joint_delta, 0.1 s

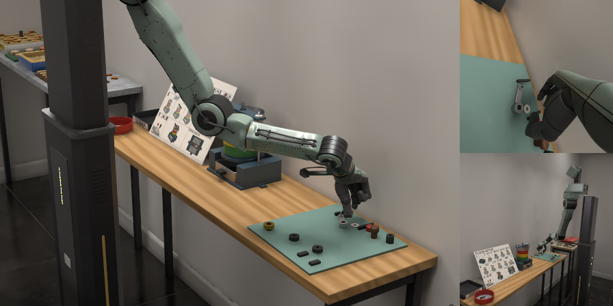R joints 50 25 60 38 -71 -98, 550 -377 53, 15 -20 -97, 82 57 1, 19, tips 22 30 129, 23 83 130, 8 53 90, -14 49 80. Torso joints 766. Base. Camera -798 -1855 966, 50 79 -35, 85 -53 0

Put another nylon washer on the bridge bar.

R495508477500513490501t500500500i500500500m500499500r500500500 B500500500
